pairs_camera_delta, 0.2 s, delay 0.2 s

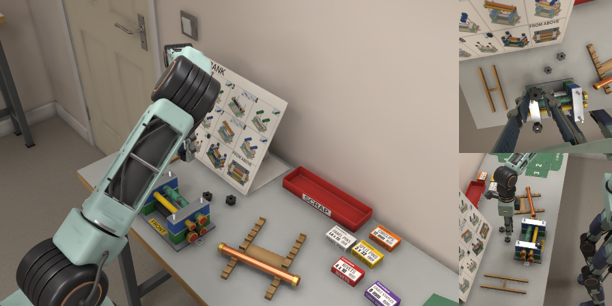R -122 -6 1294, -1 78 62, 73 43 -53, 30. Base. Camera 974, 0 -78 -63

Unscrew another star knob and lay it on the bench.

position x=+58 y=-9 z=+18 rotation rx=-0.3 ry=+38.5 rz=+30.2 grip=-29 | base forward=+0 left=+0 turn_left=+0.0
